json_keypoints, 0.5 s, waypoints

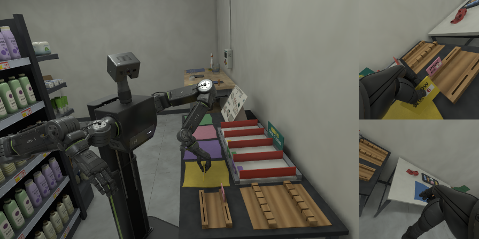R 359 -442 376, 0 0 -100, 100 0 0, 81, tips 13 -10 103, 18 89 104, 3 90 105, -11 90 102, -24 88 86. L 425 83 116, 4 -14 -99, -96 -30 0, 0, tips 15 -35 104, 20 -46 105, 5 -44 105, -11 -40 102, -23 -42 92. Base. Camera 881 -773 782, -52 77 -37, 85 52 -10
{"right": {"points": [359.0, -442.2, 496.4, 308.4, -441.9, 376.5, 409.0, -441.8, 376.3], "thumb": [12.5, -10.4, 103.3], "index": [17.8, 89.0, 104.3], "middle": [3.3, 89.6, 105.3], "ring": [-10.5, 89.9, 102.2], "little": [-23.7, 87.8, 85.8]}, "left": {"points": [419.8, 99.5, 234.4, 415.2, 79.8, 115.7, 434.3, 85.8, 115.6], "thumb": [14.9, -34.7, 103.6], "index": [19.6, -46.2, 105.4], "middle": [5.3, -43.7, 105.2], "ring": [-10.7, -40.4, 102.5], "little": [-23.3, -42.4, 92.1]}, "base": [0.0, 0.0, 0.000]}

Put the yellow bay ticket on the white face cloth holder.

{"right": {"points": [359.1, -441.7, 496.6, 308.5, -441.5, 376.7, 409.1, -441.5, 376.5]}, "left": {"points": [390.9, 211.7, 237.5, 386.2, 193.1, 118.6, 405.3, 199.1, 118.6], "thumb": [14.6, -62.0, 88.5], "index": [16.7, -32.1, 98.4], "middle": [4.5, -35.3, 100.6], "ring": [-9.9, -35.9, 99.7], "little": [-23.2, -42.4, 92.1]}, "base": [0.4, 0.1, 0.000]}
